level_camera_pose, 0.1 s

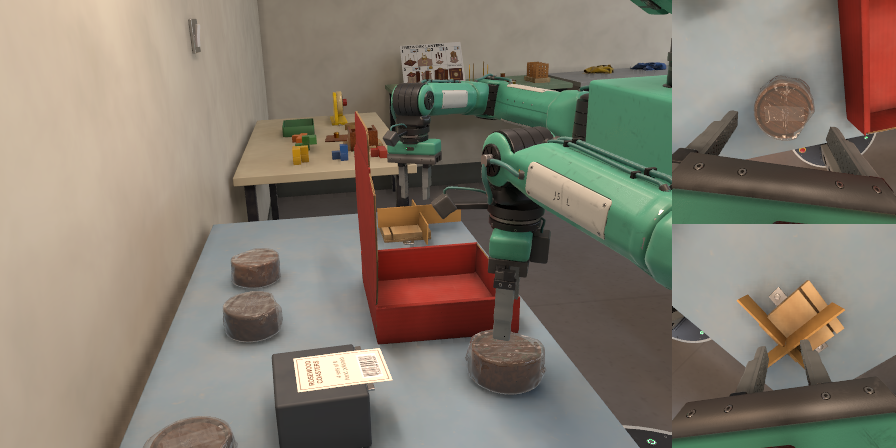R 155 390 1323, 1 100 0, -89 1 47, 40. L 206 386 736, -4 100 2, 35 0 94, 110. Base. Camera 492, -2 32 95, 100 6 0
R539598581501600500411501547040 L551597434496600502535500594110 B500500500

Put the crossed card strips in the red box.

R540598580501600500405501531040
